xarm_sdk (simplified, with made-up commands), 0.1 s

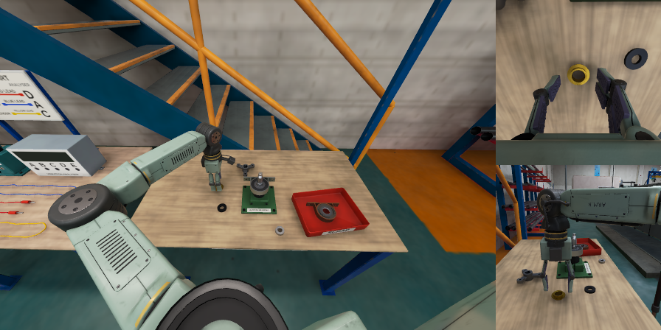R 745 -67 46, 0 0 -100, -93 37 0, 62. Base. Camera 235 -28 602, 69 -25 -68, -34 -94 0
arm.set_servo_cartesian([745.0, -66.8, 46.2, 179.8, -0.1, -111.4])
arm.set_gripper_position(439)
base.move(0.0, 0.0, 0.0)

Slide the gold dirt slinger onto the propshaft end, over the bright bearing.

arm.set_servo_cartesian([745.3, -66.2, 28.0, 179.8, -0.1, -111.4])
base.move(0.1, 0.0, 0.0)
